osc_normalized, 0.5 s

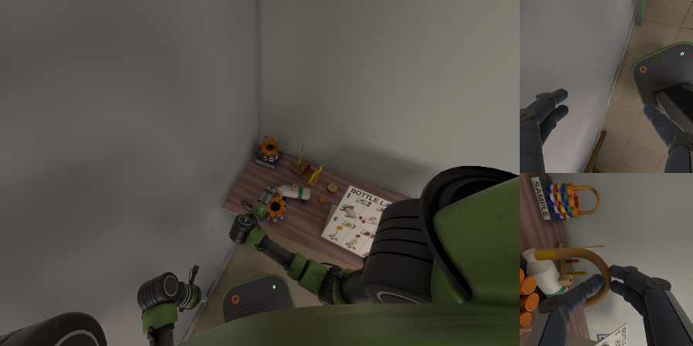R 467 -177 1054, 69 -72 0, 2 2 100, 6, tips 0 -12 145, 12 11 146, -12 11 147. L 194 222 960, 17 23 -96, -49 -82 -29, 100, tips 0 59 145, 12 -58 147, -12 -58 146. Base. Camera 99 -18 1783, 53 -15 -83, -27 -96 0

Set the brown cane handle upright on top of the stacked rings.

[-0.109, -0.021, -0.062, -0.023, -0.026, -0.014, 1.00, 0.000, 0.000, 0.000, 0.000, 0.000, 0.000, 0.000, 0.000, 0.000, 0.000, 0.000, 0.000, 0.000, 0.000, 0.000, -0.59, 0.000, 0.000, 0.000, 0.000, 0.000, 0.000, 0.000, 0.000, 0.000, 0.000, 0.000, 0.000]
